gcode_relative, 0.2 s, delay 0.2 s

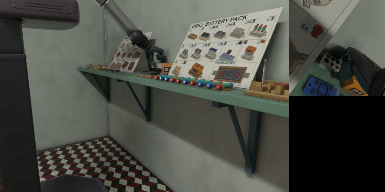R 698 191 858, 31 0 -95, 95 0 31, 27, tips 15 18 124, 16 76 125, 6 45 63, -10 41 56, -22 41 51. Base. Camera -60 -867 907, 51 84 -19, 85 -52 0

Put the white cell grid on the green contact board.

G91 G1 X-26.8 Y-24.4 Z20.6 A0.0 B0.0 C0.0 S11.9
